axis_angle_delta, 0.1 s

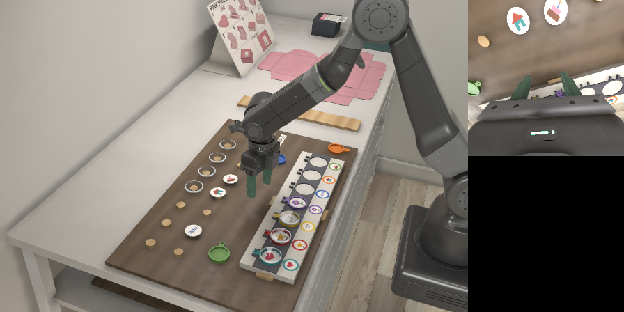R 541 -8 67, -1 0 -100, -25 -97 0, 61. Base. Camera 223 1006 886, 30 -77 -56, -93 -37 2

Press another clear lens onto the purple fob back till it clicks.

position: 5.4 0.6 0.0; rotation: 0.06 -0.41 0.91 1.3
base: 0.0 0.0 0.0
